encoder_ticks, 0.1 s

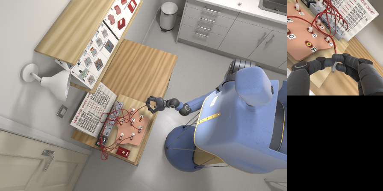R joints -10 18 -46 131 56 -57 33, 555 -54 957, 76 11 -64, 50 -73 47, 0, tips 0 -13 159, 15 0 156, -15 12 162. Torso joints 915. Base. Camera 389 439 2438, 14 -35 -93, -93 -37 0
1935,2254,1520,3542,2686,1395,2425,0,0,-13,159,15,0,156,-15,12,162,915,0,0,2048

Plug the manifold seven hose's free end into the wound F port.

1918,2340,1491,3544,2520,1551,2627,0,0,0,151,15,-3,154,-15,-2,154,915,0,0,2048
